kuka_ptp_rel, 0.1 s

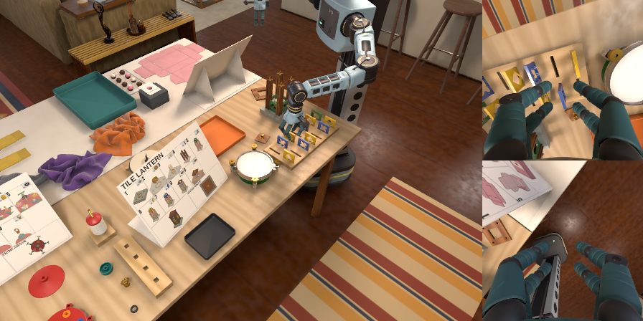R joints 100 82 -88 124 -82 99 -29, 379 -319 275, 1 0 -100, -31 -95 -1, 36, tips 19 -26 131, 19 26 131, -19 26 131, -19 -25 131. L joints 74 73 -81 75 -92 83 17, 478 503 145, -1 -2 -100, 97 26 -2, 30, tips 19 23 131, 19 -23 131, -19 -23 131, -19 24 131. Torso joints 743. Base. Camera 979 1539 1157, -17 -67 -72, -97 26 -1

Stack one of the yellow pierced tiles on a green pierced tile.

R: GRIP(36.3)
L: PTP_REL {A1 -0.78, A2 -1.66, A3 0.16, A4 -4.66, A5 0.44, A6 -0.82, A7 0.16}
